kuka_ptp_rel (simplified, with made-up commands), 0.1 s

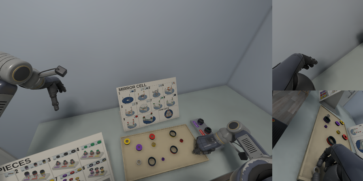R joints 96 53 -88 66 90 -87 -109, 320 -447 16, 0 0 -100, 22 98 0, 6, tips 18 31 107, 18 61 109, 6 44 66, -10 41 59, -21 40 54. L joints 39 77 -52 92 51 -98 34, 568 209 364, 0 0 -100, -100 0 0, 96, tips 15 12 123, 21 -106 124, 4 -106 125, -13 -107 122, -28 -104 102. Torso joints 684. Base. Camera 117 -22 717, 75 -19 -63, -24 -97 0

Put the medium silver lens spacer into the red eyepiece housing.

R: PTP_REL {A1 0.26, A2 1.03, A3 0.29, A4 1.32, A5 0.82, A6 -0.65, A7 1.34}
R: GRIP(0.0)
